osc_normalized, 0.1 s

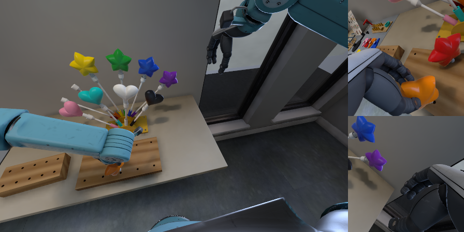R 488 -241 422, 1 0 -100, 100 0 1, 49, tips 15 15 124, 24 79 125, 6 79 125. L 379 161 142, 0 0 -100, -49 -87 0, 29, tips 15 -23 124, 24 -66 125, 7 -68 125. Base. Head -13 48. Camera 124 -18 625, 65 -15 -74, -23 -97 0

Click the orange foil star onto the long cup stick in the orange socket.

[0.000, 0.000, 0.000, 0.000, 0.000, 0.000, -0.03, 0.000, 0.000, 0.000, 0.000, 0.000, 0.000, 0.000, 0.000, 0.000, 0.031, -0.080, 0.067, -0.001, -0.001, -0.089, 0.70, 0.000, 0.000, 0.000, 0.000, 0.000, 0.000, 0.000, 0.000, 0.000, 0.000, 0.000, 0.000, 0.000, 0.000]
